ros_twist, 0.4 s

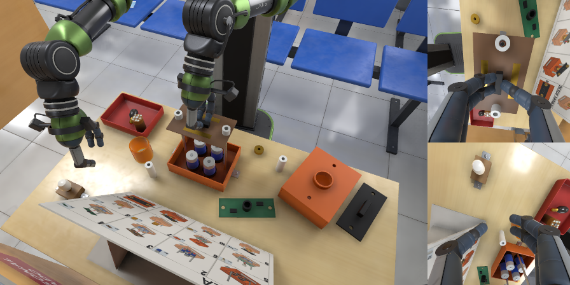R 638 -212 153, -6 -2 -100, -94 -32 6, 38, tips 0 -28 145, 12 26 147, -12 27 147. L 511 32 203, -4 0 -100, 99 -13 -4, 5, tips 0 11 143, 12 -11 145, -12 -11 145. Base. Camera 888 181 693, -54 -17 -82, -27 96 -2

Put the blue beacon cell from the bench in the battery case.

right_twist: {linear: {x: 0.123, y: -0.172, z: -0.063}, angular: {x: 0.02, y: -0.01, z: -0.42}}
right_gripper: {position: 0.037}
right_thumb: {thumb_x: 0.000, thumb_y: 0.000, thumb_z: 0.000}
right_index: {index_x: 0.000, index_y: 0.000, index_z: 0.000}
right_middle: {middle_x: 0.000, middle_y: 0.000, middle_z: 0.000}
left_twist: {linear: {x: 0.000, y: 0.000, z: 0.000}, angular: {x: 0.00, y: 0.00, z: 0.00}}
left_gripper: {position: 0.000}
left_thumb: {thumb_x: 0.000, thumb_y: 0.000, thumb_z: 0.000}
left_index: {index_x: 0.000, index_y: 0.000, index_z: 0.000}
left_middle: {middle_x: 0.000, middle_y: 0.000, middle_z: 0.000}
cmd_vel: {linear: {x: 0.000, y: 0.000}, angular: {z: 0.000}}
